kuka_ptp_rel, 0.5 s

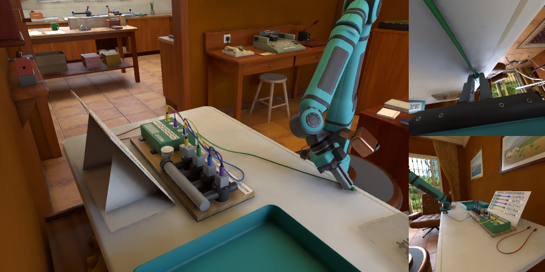R joints -37 -1 131 53 61 -119, 362 420 17, -39 58 -71, -83 -55 0, 12. Camera 980 999 558, -24 -86 -46, -96 27 -1

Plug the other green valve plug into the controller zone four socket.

PTP_REL {A1 1.91, A2 -4.28, A3 -2.13, A4 -4.40, A5 4.32, A6 4.39}
GRIP(0.3)
